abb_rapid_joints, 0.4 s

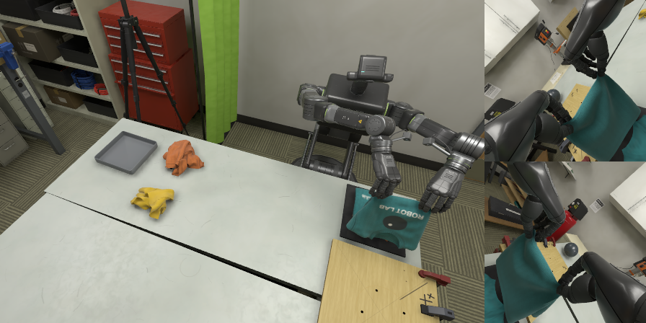R joints 131 -7 -81 43 76 -67 24, 706 120 292, 26 1 -97, 84 48 23, 0, tips 16 37 126, 20 51 126, 9 52 127, -12 47 121, -28 49 109. L joints 122 41 -67 70 82 -74 0, 705 255 290, 25 0 -97, -86 46 -22, 3, tips 15 -36 125, 20 -55 126, 5 -54 127, -13 -47 122, -28 -49 109. Torso joints 102. Base. Camera 1385 -140 1026, -65 -21 -73, -34 94 2
T_ROB_R: MoveAbsJ [131.2,-6.9,-81.4,43.4,76.3,-66.7,23.6], vmax, fine, tool0;
T_ROB_R: g_MoveTo 0.0;
T_ROB_R: Set_thumb [16.4,36.8,125.9];
T_ROB_R: Set_index [20.2,51.5,125.9];
T_ROB_R: Set_middle [8.7,51.5,126.9];
T_ROB_R: Set_ring [-12.2,47.5,121.2];
T_ROB_R: Set_little [-27.6,48.9,109.1];
T_ROB_L: MoveAbsJ [122.3,41.4,-67.4,70.3,81.6,-74.3,0.2], vmax, fine, tool0;
T_ROB_L: g_MoveTo 2.8;
T_ROB_L: Set_thumb [15.5,-36.5,125.1];
T_ROB_L: Set_index [20.5,-54.5,126.1];
T_ROB_L: Set_middle [5.3,-54.1,126.8];
T_ROB_L: Set_ring [-12.8,-47.3,122.0];
T_ROB_L: Set_little [-27.5,-48.9,109.3];
Set_torso [102.1];
Set_base [0.0,0.0,0.0];

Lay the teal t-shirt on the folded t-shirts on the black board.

T_ROB_R: MoveAbsJ [131.2,-8.0,-81.3,42.1,76.1,-66.5,23.4], vmax, fine, tool0;
T_ROB_R: g_MoveTo 0.5;
T_ROB_R: Set_thumb [19.4,73.8,107.9];
T_ROB_R: Set_index [19.3,31.3,116.9];
T_ROB_R: Set_middle [5.2,38.8,120.1];
T_ROB_R: Set_ring [-12.2,47.7,121.6];
T_ROB_R: Set_little [-27.5,48.7,109.1];
T_ROB_L: MoveAbsJ [122.2,41.9,-67.1,70.2,81.8,-74.6,-0.6], vmax, fine, tool0;
T_ROB_L: g_MoveTo 0.0;
T_ROB_L: Set_thumb [19.3,-70.8,108.3];
T_ROB_L: Set_index [19.7,-35.5,117.6];
T_ROB_L: Set_middle [4.8,-42.5,121.2];
T_ROB_L: Set_ring [-12.8,-47.2,121.9];
T_ROB_L: Set_little [-27.3,-49.0,109.3];
Set_base [-0.1,0.2,0.0];
